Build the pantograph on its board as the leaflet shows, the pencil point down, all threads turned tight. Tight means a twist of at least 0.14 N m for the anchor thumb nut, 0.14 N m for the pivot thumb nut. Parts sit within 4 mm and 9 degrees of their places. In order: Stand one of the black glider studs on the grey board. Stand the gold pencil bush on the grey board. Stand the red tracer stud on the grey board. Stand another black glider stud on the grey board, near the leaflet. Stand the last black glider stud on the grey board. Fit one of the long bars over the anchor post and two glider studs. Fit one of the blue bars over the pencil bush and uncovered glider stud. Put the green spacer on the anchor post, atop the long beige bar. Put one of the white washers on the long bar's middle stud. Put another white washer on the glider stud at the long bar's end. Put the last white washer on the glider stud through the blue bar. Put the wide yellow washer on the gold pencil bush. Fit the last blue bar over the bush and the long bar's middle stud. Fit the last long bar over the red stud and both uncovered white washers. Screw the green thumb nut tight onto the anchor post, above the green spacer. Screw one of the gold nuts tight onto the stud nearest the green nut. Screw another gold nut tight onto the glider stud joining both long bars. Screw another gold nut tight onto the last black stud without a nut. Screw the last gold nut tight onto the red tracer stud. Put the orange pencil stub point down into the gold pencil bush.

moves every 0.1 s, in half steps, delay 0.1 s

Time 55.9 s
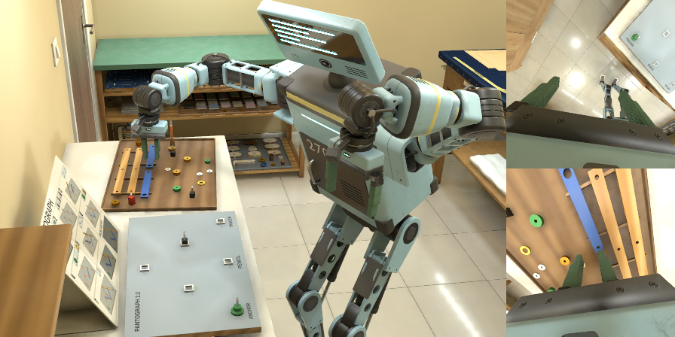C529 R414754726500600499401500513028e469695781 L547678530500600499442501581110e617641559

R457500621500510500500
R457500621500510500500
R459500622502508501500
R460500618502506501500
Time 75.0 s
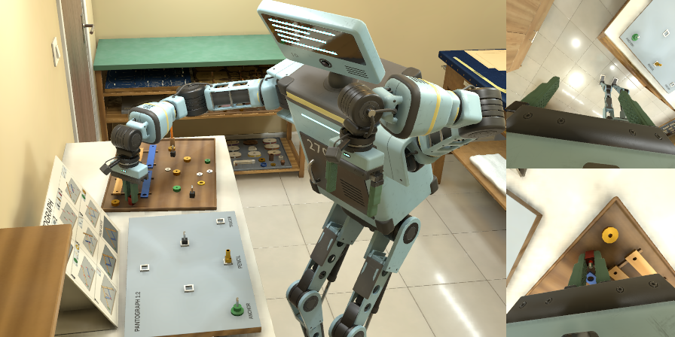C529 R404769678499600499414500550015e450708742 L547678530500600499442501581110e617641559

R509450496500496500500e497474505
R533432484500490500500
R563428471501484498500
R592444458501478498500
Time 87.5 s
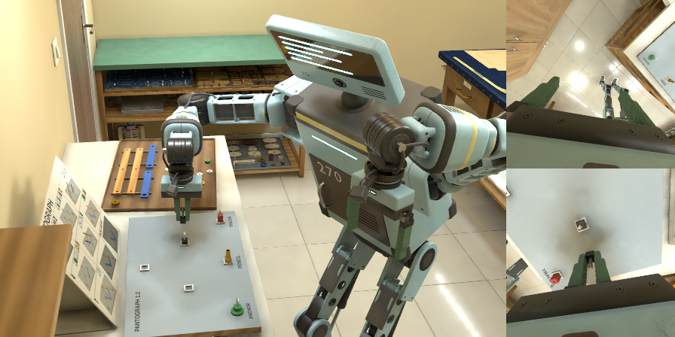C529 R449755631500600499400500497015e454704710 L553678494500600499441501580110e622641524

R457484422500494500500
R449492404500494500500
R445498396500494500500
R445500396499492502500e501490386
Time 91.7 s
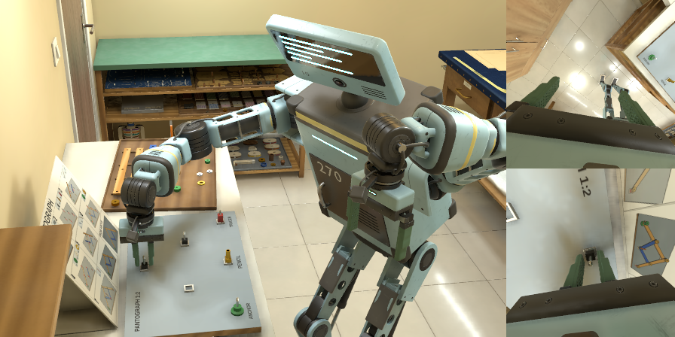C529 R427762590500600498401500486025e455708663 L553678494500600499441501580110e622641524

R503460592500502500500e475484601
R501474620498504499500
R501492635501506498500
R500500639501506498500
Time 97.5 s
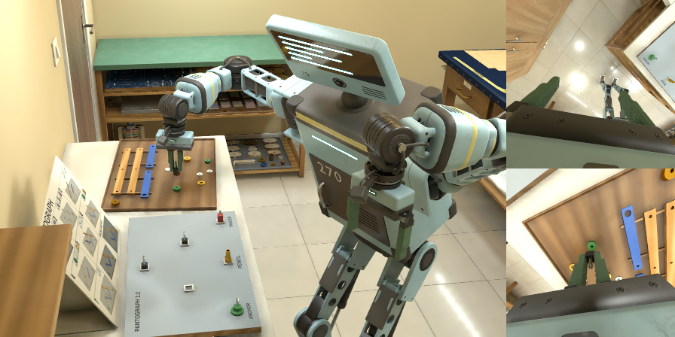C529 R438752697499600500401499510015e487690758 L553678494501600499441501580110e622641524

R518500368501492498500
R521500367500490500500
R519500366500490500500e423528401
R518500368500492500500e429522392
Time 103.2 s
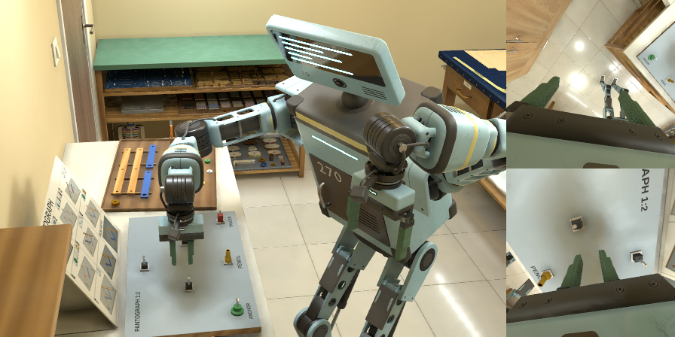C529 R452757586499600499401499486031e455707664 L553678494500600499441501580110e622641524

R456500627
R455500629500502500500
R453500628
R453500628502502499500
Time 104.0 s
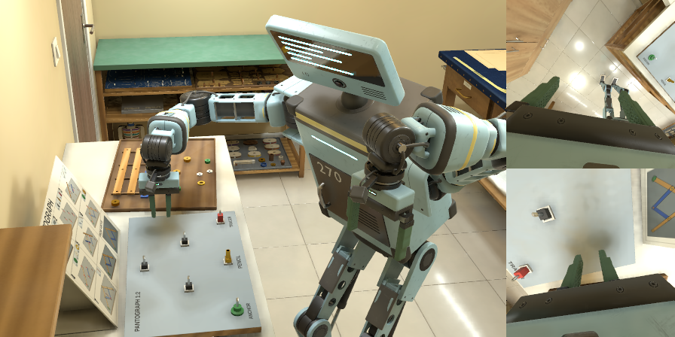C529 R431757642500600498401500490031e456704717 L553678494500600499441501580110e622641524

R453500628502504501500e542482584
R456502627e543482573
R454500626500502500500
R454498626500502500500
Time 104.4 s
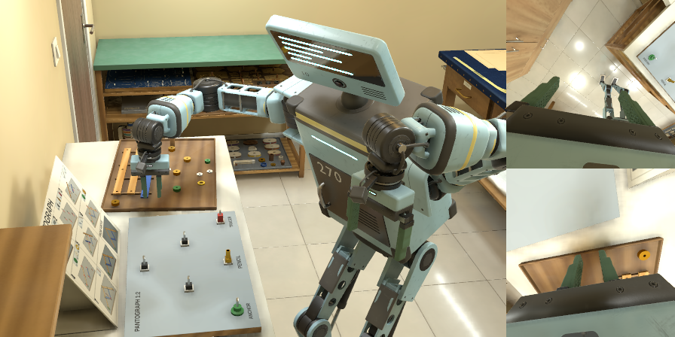C529 R421758670500600499400500492031e465700735 L553678494500600499441501580110e622641524

R455502629
R453500628502502501500
R454500626
R455500623499502502500
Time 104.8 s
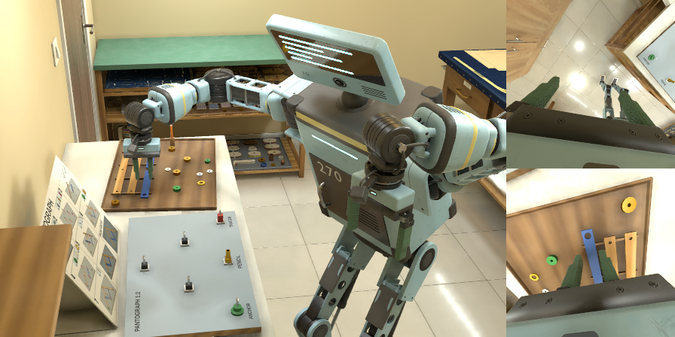C529 R411758698500600499400500493031e473697745 L553678494500600499441501580110e622641524

R458500619
R464504604502502501500
R472510584
R480520551
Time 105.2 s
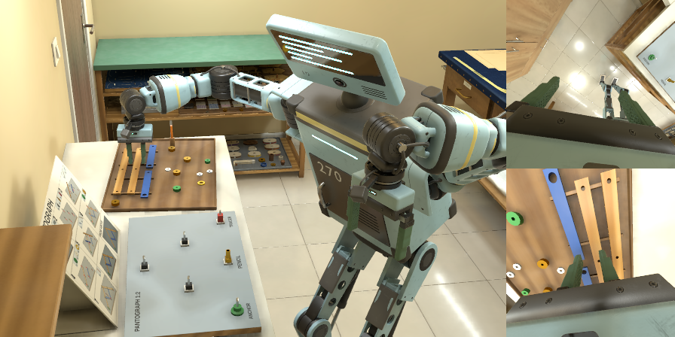C529 R402758723499600499400499495031e476696748 L553678494500600499441501580110e623641524

R489524524
R496518507
hold
hold
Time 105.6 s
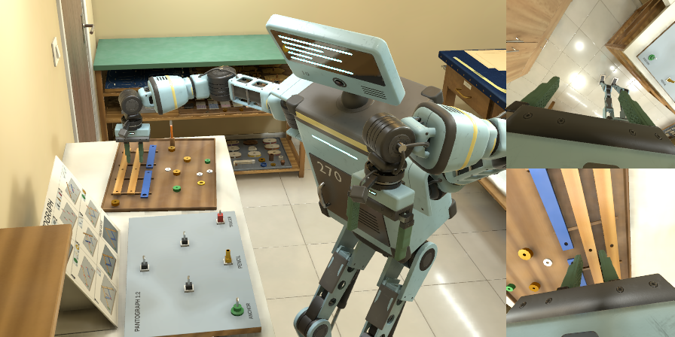C529 R399762731499600499400499495031e475697747 L553678494500600499441501580110e623641524

hold
hold
hold
R500514500
R500528500
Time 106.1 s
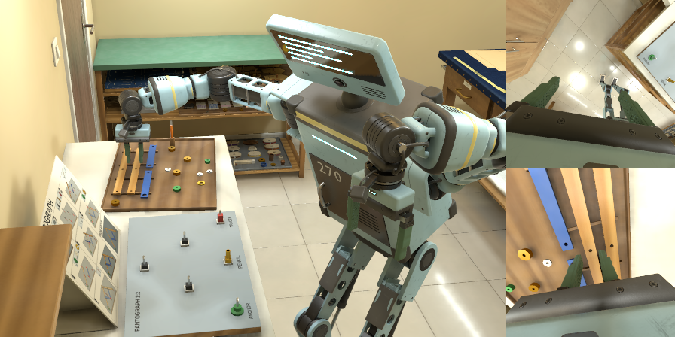C529 R399762730499600499400499495031e475697747 L553678494500600499441501580110e622641524

R500536500
R500532500
R500524500
R500516500
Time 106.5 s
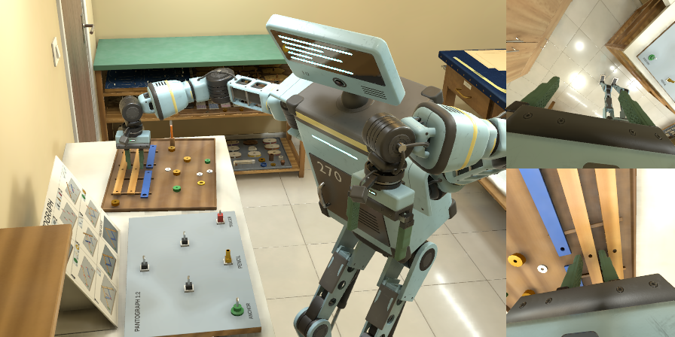C529 R399768730499600499400499495031e474698746 L553678494500600499441501580110e622641524

hold
R500502500
R500500500500500500484
hold
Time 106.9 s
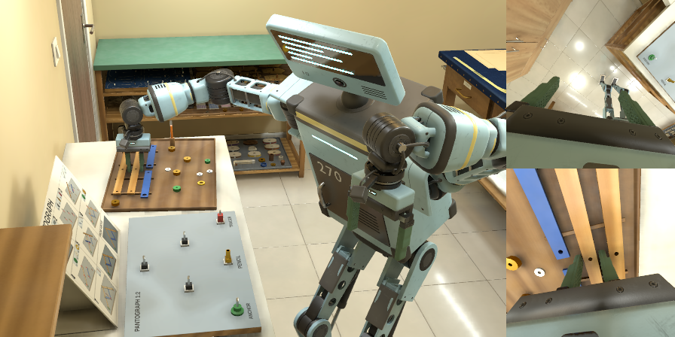C529 R399771730499600499400499495031e474699746 L553678494500600499441501580110e622641524

hold
hold
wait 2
R501476498
R502452494
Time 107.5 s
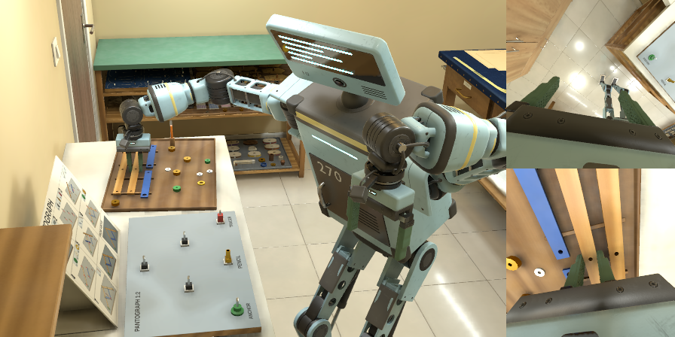C529 R399771730499600499400499495023e474699746 L553678494500600499441501580110e622641524

R509430473500498500500
R520420447498494499500
R530430419500490500500
R538450396500488500500
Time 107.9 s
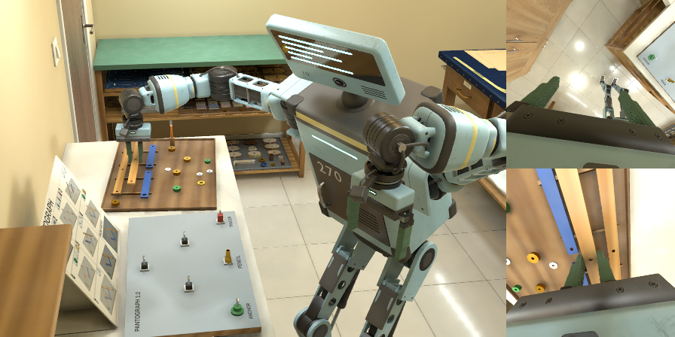C529 R401757724499600499400499493023e475696748 L553678494500600499441501580110e622641524

R540472380501486498500
R543486377499482498500
R543496377498480499500e474504474
R543498377498480499500
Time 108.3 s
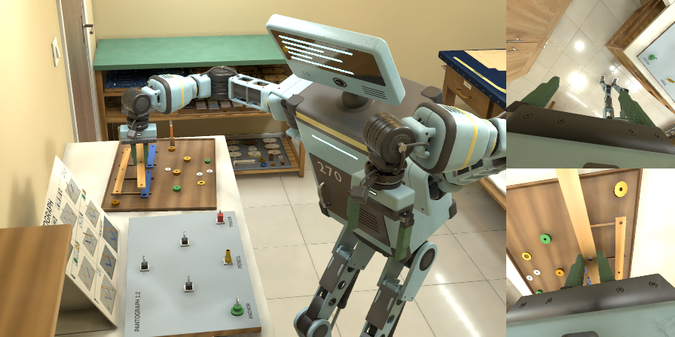C529 R410749700499600499402499482023e473696746 L553678494501600499441501580110e622641524

R544498375500478500500
R545502377501476498500
R545502377500476500500
R545500377498476499500e458512431
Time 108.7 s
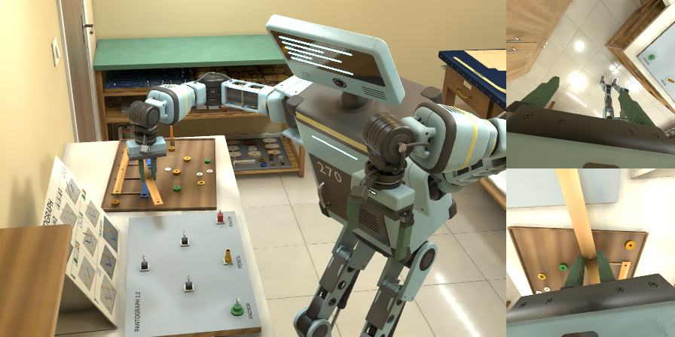C529 R419749677499600500405499468023e466698737 L553678494500600499441501580110e622641524

R543500377498474499500e458508423
R543500377500474500500
R545500377500474500500
R543498377498476499500
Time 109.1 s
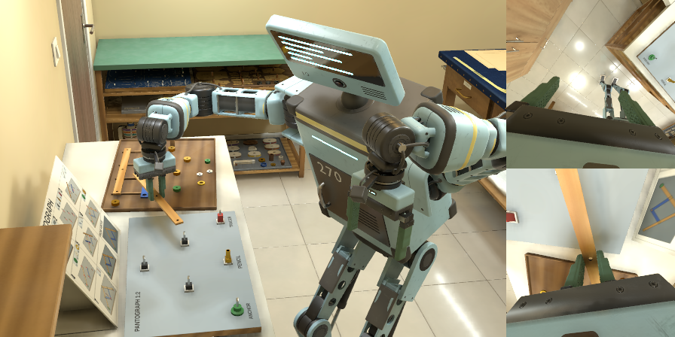C529 R430749647500600499414499448023e456701720 L553678494501600499441501580110e622641524

R543500377498476499500
R543500377500476500500e482502390
R545500377500478500500e489498385
R545500377500478500500e500500384
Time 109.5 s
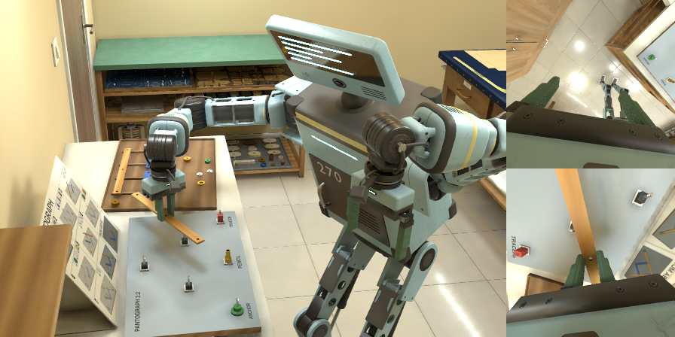C529 R438749623500600499424499435023e451703697 L553678494501600499441501580110e622641524

R543500377500480500500e509500382
R543500377498482501500e517498382
R543502383498484501500e526498387
R541500387500486500500e535494391
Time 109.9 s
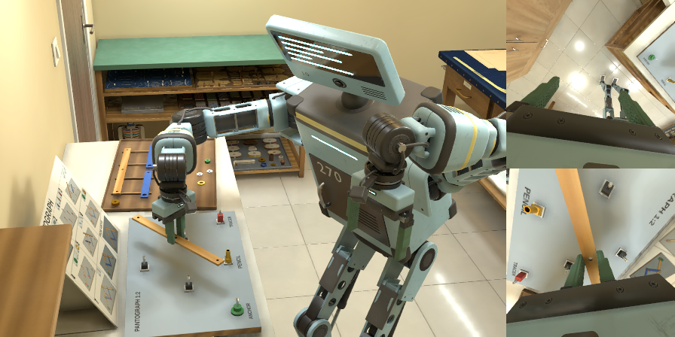C529 R449749593500600499436500423023e452703671 L553678494501600499441501580110e622641524

R534504403500490500500
R526512424500492500500
R515518452
R508524477498498501500
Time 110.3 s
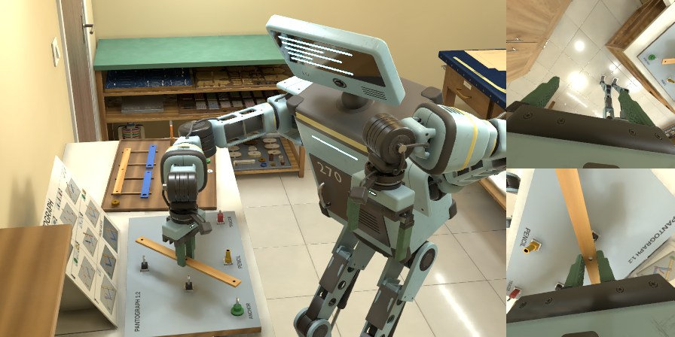C529 R457750572500600500443500418023e460702649 L553678494501600499441501580110e622641524

R502516494
R500506500
hold
hold
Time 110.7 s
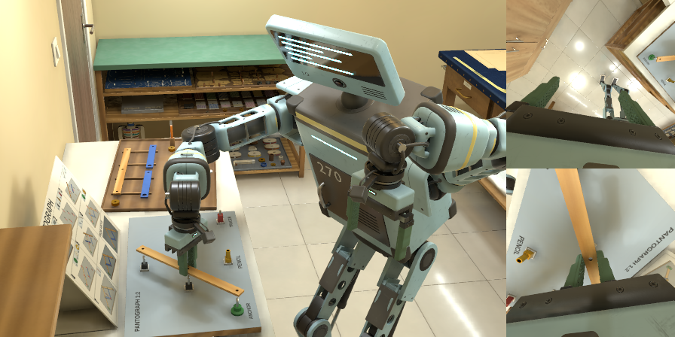C529 R458753569500600499444499417023e462704647 L553678494500600499441501580110e622641524

R500506500
R500514500
R500518500
R500514500
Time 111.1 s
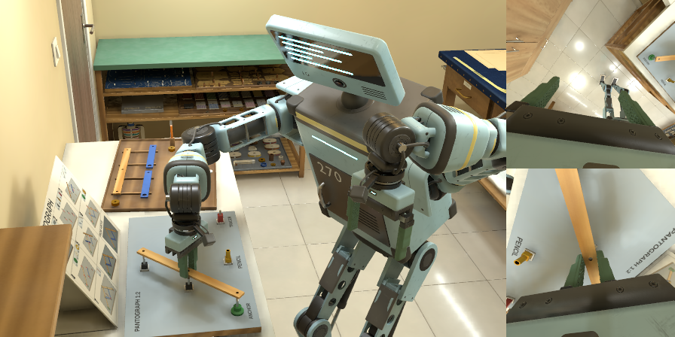C529 R458756569500600499444499417023e462705647 L553678494500600499441501580110e622641524

R500510500
R500510500
R499510502
R499510502
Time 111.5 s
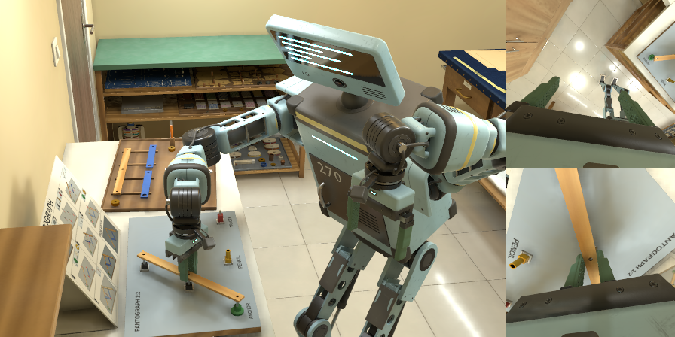C529 R458758569500600499444499417023e462706647 L553678494500600499441501580110e622641524

R500508500
hold
hold
hold
R498500499510500492500
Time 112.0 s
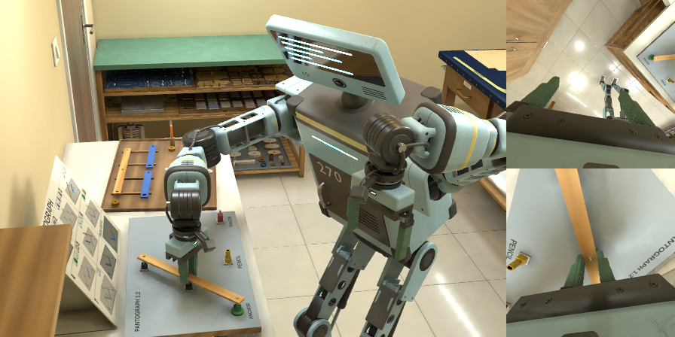C529 R458759569500600499444499417023e462707647 L553678494500600499441501580110e622641524

R499500498518500486500
R499500496518500488500
R501502498512500493500
R500506500
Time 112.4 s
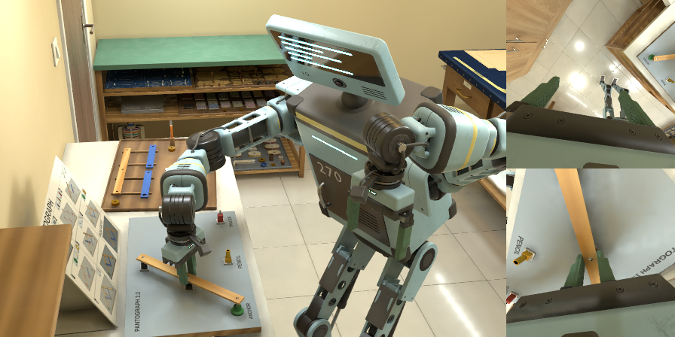C529 R458759569507599509445511417023e466706640 L553678494500600499441501580110e622641524

R500510500499502502500
R498512501487502511500
R499510502477502517500
R501506502482502512500
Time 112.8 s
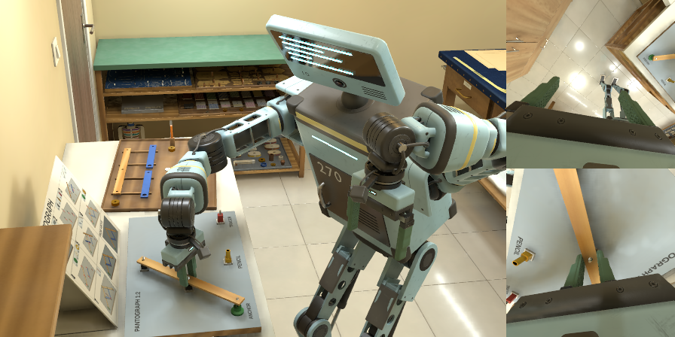C529 R458761568505600507445509417023e466707641 L553678494500600499441501580110e622641524

R502500501
hold
hold
R500506500
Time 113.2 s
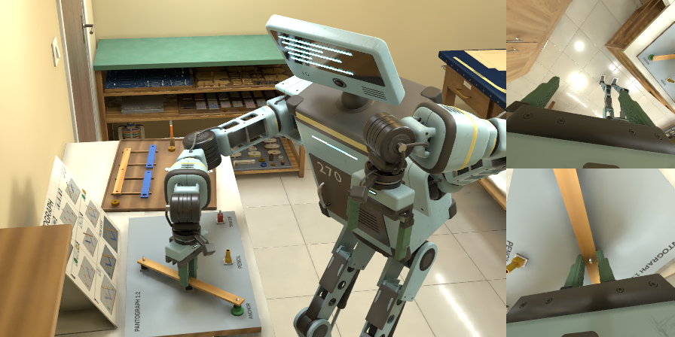C529 R458762569500600499443499418023e463708647 L553678494500600499441501580110e622641524

R500510500501498502500e501496498
R500512500
R500508500
hold
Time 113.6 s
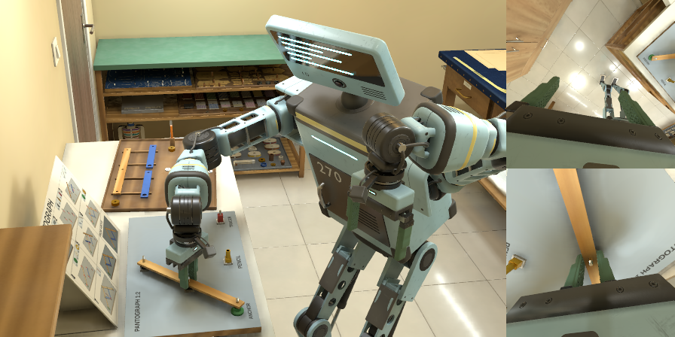C529 R458763569499600500444499417023e463708646 L553678494500600499441501580110e622641524

hold
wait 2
R500502500498500499510
hold
hold
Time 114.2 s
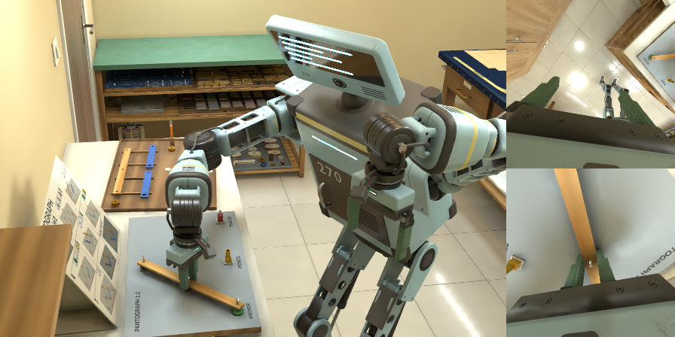C529 R458764569499600500444499417027e463708646 L553678494500600499441501580110e622641524

R500500500501500498500
hold
hold
R500476500
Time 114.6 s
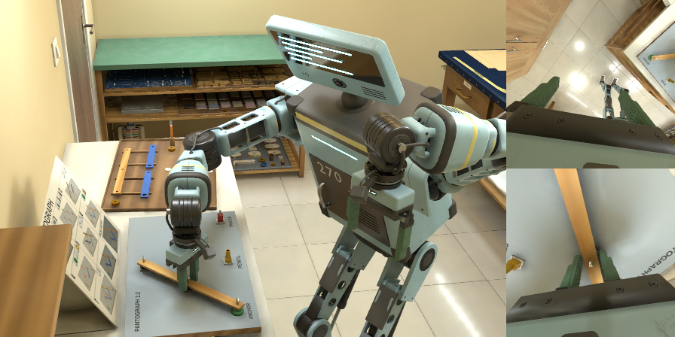C529 R458764569500600500444500417033e463708646 L553678494500600499441501580110e622641524

R499452504
R491438527500502500500
R480442559500504500503
R469462593500506500500
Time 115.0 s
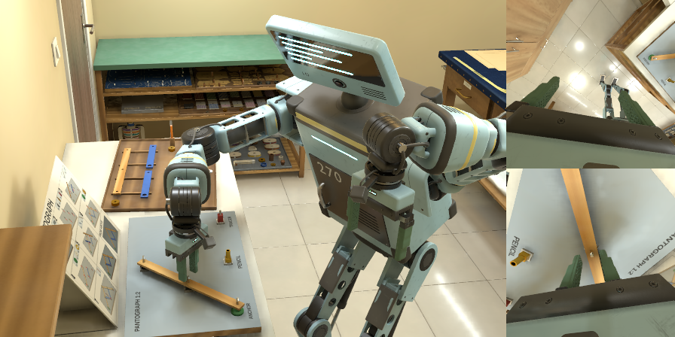C529 R458756571499600500444500417033e461705649 L554678494500600499441501580110e622641524

R461486616501510498500e458494613
R458500627501516498500
R458500627500520500500
R460502628500522500500
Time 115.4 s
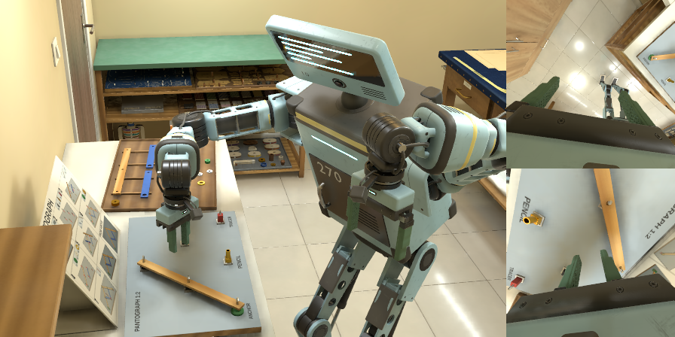C529 R449751594499600499437499422036e452703672 L553678494500600499441501580110e622641524

R458502626501524498500
R458502626501528498500
R458500626501530498500e515488616
R458500627502530501500e522484611
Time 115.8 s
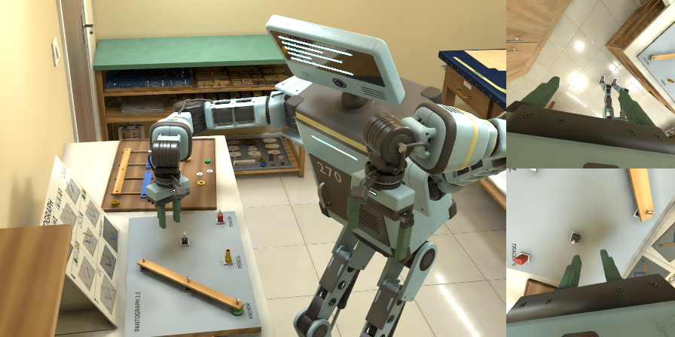C529 R441751619500600499426499433036e451704699 L553678494500600499441501580110e622641524

R458500627502530501500e530486605
R460500626501532498500e537488601
R458498626500532500500e541482594
R458502627500530500500
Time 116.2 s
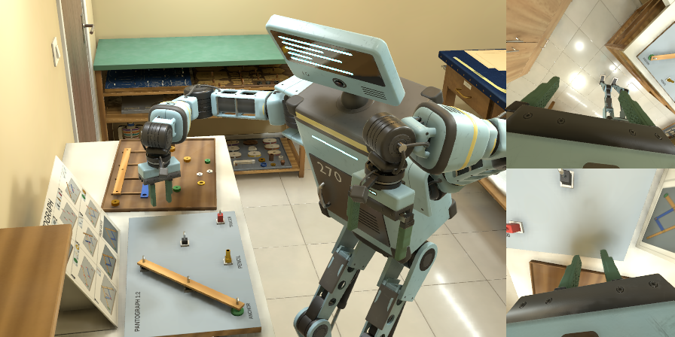C529 R431751649500600499411499454036e458701723 L553678494500600499441501580110e623641524

R458500627500530500500
R456498625500528500500
R458502626502526501500
R459506622500524500500
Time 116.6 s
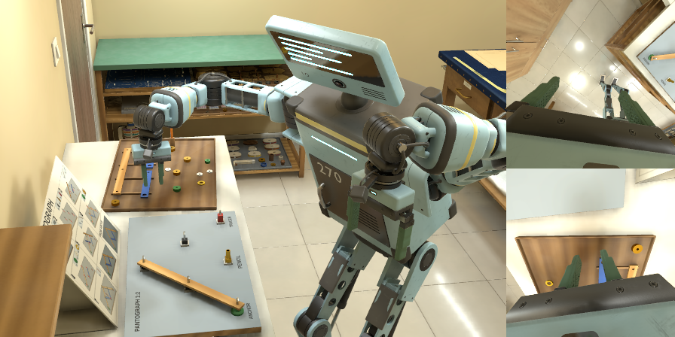C529 R423751674500600499404499473036e468698740 L553678494500600499441501580110e622641524

R461514614500520500500
R469530593500516500500
R478542567502512501500
R488542536502508501500
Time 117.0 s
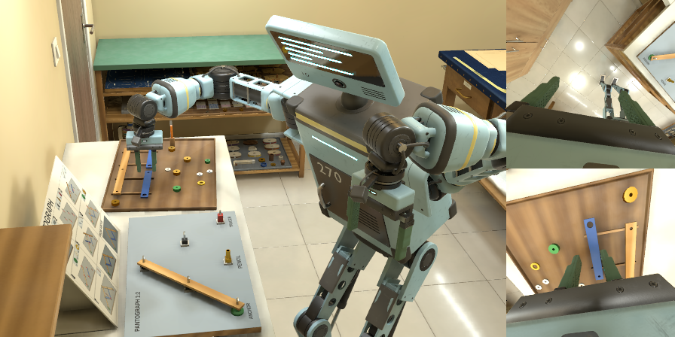C529 R414753699500600499401500490036e476695748 L553678494500600499441501580110e622641524

R494534513
R499520502
hold
hold
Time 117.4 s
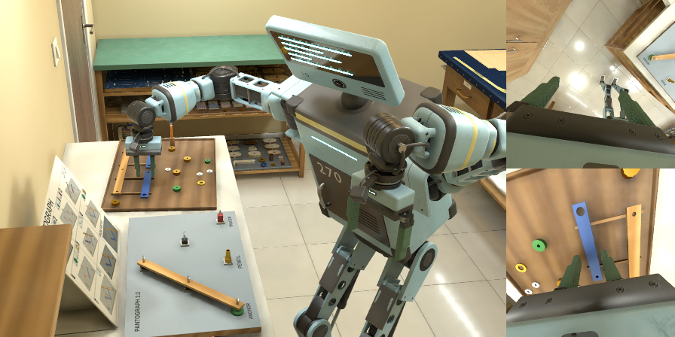C529 R412762706500600499400500495036e476696749 L553678494500600499441501580110e622641524

R500500500
R500504500
R500516500
R500528500
